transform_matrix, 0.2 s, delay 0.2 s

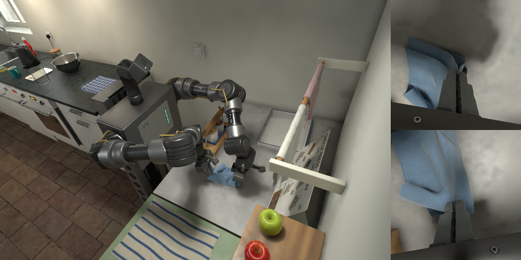R 380 31 62, 19 14 -97, 13 -98 -12, 3. L 524 49 63, -22 8 -97, 11 -99 -11, 3. Base. Camera 829 -580 1026, -47 58 -66, 84 52 -14
right matrix: 0.973 0.135 0.187 0.380 0.109 -0.984 0.142 0.031 0.203 -0.118 -0.972 0.062; gripper: 0.003
left matrix: 0.969 0.114 -0.221 0.524 0.135 -0.987 0.082 0.049 -0.209 -0.110 -0.972 0.063; gripper: 0.003
base: 0.000 0.000 0.000

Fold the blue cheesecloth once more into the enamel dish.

right matrix: 0.973 0.135 0.185 0.380 0.105 -0.981 0.164 0.002 0.203 -0.140 -0.969 0.040; gripper: 0.006
left matrix: 0.969 0.108 -0.223 0.524 0.137 -0.984 0.119 0.019 -0.207 -0.145 -0.967 0.039; gripper: 0.000
